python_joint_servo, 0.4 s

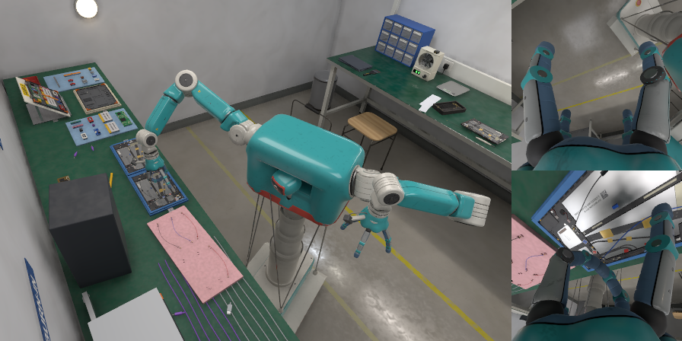R joints 20 118 -52 108 -50 51 -1, 292 -546 80, 5 24 -97, -98 20 0, 0, tips 0 -4 111, 85 0 117, 0 5 111, -84 0 117. L joints 116 102 -75 130 -51 103 -33, 271 341 339, 0 0 -100, 0 -100 0, 126, tips 0 73 123, 73 0 123, 0 -73 123, -73 0 123. Torso joints 405. Base. Camera 1032 364 1181, -65 -37 -67, -55 84 7
right.servo_j([0.341, 2.060, -0.906, 1.881, -0.878, 0.896, -0.009])
right.gripper.move(0.000)
right.move_thumb(0.000, -0.004, 0.111)
right.move_index(0.085, 0.000, 0.117)
right.move_middle(0.000, 0.005, 0.111)
right.move_ring(-0.084, 0.000, 0.117)
left.servo_j([2.017, 1.779, -1.304, 2.261, -0.885, 1.802, -0.584])
left.gripper.move(0.126)
left.move_thumb(0.000, 0.073, 0.123)
left.move_index(0.073, 0.000, 0.123)
left.move_middle(0.000, -0.073, 0.123)
left.move_ring(-0.073, 0.000, 0.123)
torso.move(0.405)
base.move(0.000, 0.000, 0.000)

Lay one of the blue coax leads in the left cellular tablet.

right.servo_j([0.334, 1.862, -0.795, 1.979, -1.422, 0.981, 0.493])
right.move_thumb(0.000, -0.002, 0.109)
right.move_index(0.084, 0.000, 0.117)
right.move_middle(0.000, 0.001, 0.108)
